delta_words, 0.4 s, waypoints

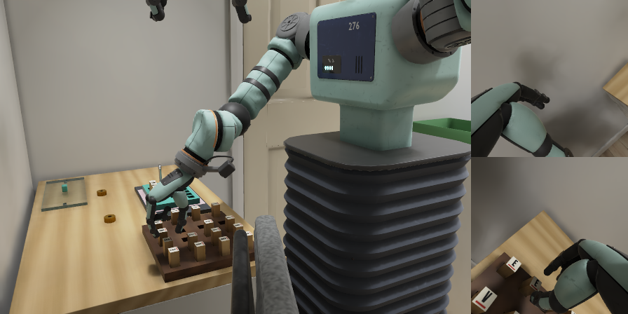R -129 302 624, 0 100 1, -93 0 -37, 16, tips 13 19 104, 13 60 106, 6 36 62. L -35 -51 424, 0 100 0, 92 0 40, 81, tips 13 10 103, 18 -89 104, 3 -90 105. Base. Camera 350, 0 25 97, 100 1 0

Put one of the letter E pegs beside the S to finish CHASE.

R down 3 near 2 tipaway 0 open 1t500500500i500499500m500500500 L away 1 tipaway 0 B500500500
